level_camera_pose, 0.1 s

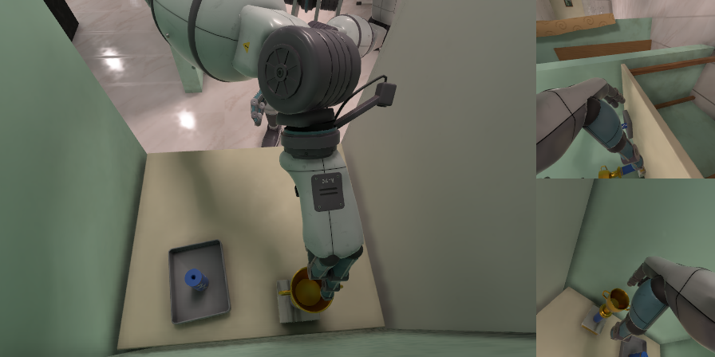R 81 412 101, -1 99 -10, 14 -10 -99, 67, tips 21 -1 153, 21 119 156, 9 55 93. L 50 638 536, 4 48 -87, 100 -1 4, 119, tips 22 12 152, 30 -128 154, 6 -128 154. Base. Camera 723, 1 88 47, 100 -2 0
R520603275499599490514490401067t500500500i500500500m500500500 L513659384504548413600499504119t500500500i500500500m500500500 B500500500

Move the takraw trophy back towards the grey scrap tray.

R521596287499598482514482403066i500503499 L513659384504548413600499505119i500499500
